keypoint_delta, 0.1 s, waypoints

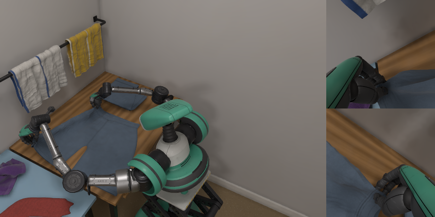R -339 1061 1126, 3 100 0, -81 3 59, 0, tips 19 44 121, 24 60 126, 3 58 125, -13 52 122, -28 54 109. L -592 1012 798, 0 100 0, 97 0 -25, 0, tips 16 -40 125, 21 -54 127, 5 -49 126, -12 -47 122, -28 -49 109. Base. Camera 1952, 6 67 74, 100 -9 0

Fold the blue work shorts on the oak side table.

R506489497500500500500500500t501523488i496480492m501490495r500500500l500500500 L520463491501500500501500500t504464481i497523490m500512494r500499500l500500500 B500500500
